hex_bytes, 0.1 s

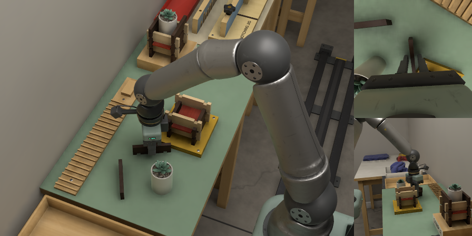R -44 1108 852, 0 100 0, -10 0 99, 24. Camera 1135, 2 76 65, 100 -2 0

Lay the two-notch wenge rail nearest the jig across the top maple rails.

800800800800800800FF4
